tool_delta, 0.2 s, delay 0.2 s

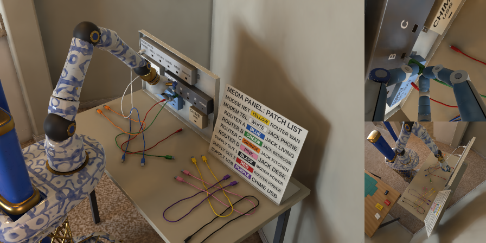R -51 1064 1606, 47 82 34, -68 58 -46, 6, tips 0 -20 145, 7 1 142, -7 2 142. Base. Camera 2030, 0 60 80, 100 0 0

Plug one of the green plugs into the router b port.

R498498498490498505497t500500500i489498494m511498494 B500500500
